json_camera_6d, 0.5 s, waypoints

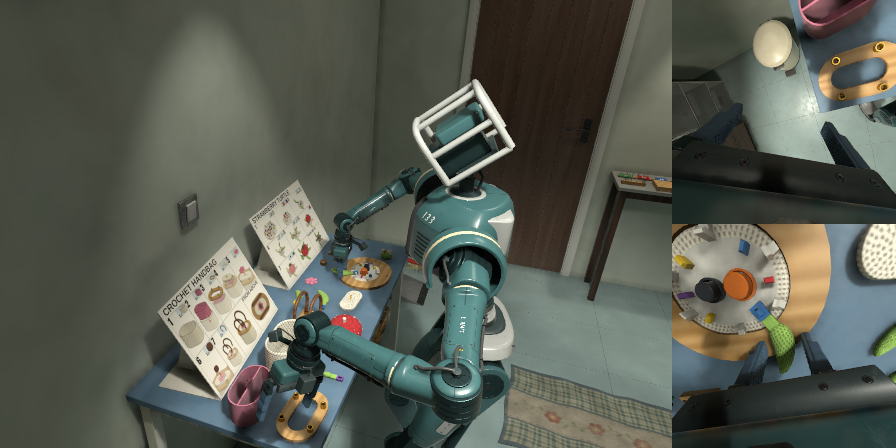R 24 181 1829, -2 89 45, -28 43 -86, 48. L -111 397 1026, -31 89 33, 76 2 65, 110. Base. Camera 1003, 2 -90 -45
{"right": {"position": [0.024, 0.181, 1.829], "rotation": [0.961, 0.141, -0.239, -0.277, 0.431, -0.859], "gripper": 0.048}, "left": {"position": [-0.111, 0.397, 1.026], "rotation": [-0.576, -0.451, 0.682, 0.757, 0.019, 0.653], "gripper": 0.110}, "base": [0.000, 0.000, 0.000]}

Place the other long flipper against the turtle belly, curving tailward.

{"right": {"position": [0.022, 0.153, 1.807], "rotation": [0.947, 0.161, -0.278, -0.321, 0.424, -0.847], "gripper": 0.049}, "left": {"position": [-0.111, 0.397, 1.026], "rotation": [-0.576, -0.451, 0.682, 0.757, 0.020, 0.653], "gripper": 0.110}, "base": [0.000, 0.000, 0.000]}
